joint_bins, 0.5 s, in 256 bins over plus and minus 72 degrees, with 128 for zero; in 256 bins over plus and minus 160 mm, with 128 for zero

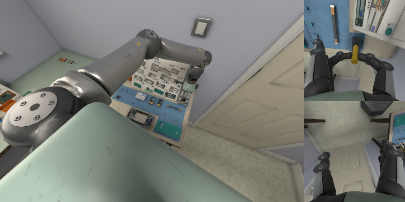R joints -2 132 14 120 -74 41 43, 396 -400 1213, 0 0 -100, 0 100 0, 126, tips 0 -75 145, 23 74 147, 0 74 147, -23 74 147. L joints 89 9 -112 64 -70 11 -23, 607 69 886, -3 0 -100, 98 18 -3, 7, tips 0 15 129, 23 -84 143, 0 -10 131, -23 -79 145. Torso joints 791. Base. Head 33 58. Camera 113 34 1503, 44 29 -85, 55 -84 0

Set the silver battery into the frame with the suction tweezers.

128 128 128 127 128 129 127 255 128 128 128 128 128 128 128 128 128 128 128 128 134 164 125 167 131 119 129 0 128 128 128 128 128 128 128 128 128 128 128 128 126 128 128 128 128 128
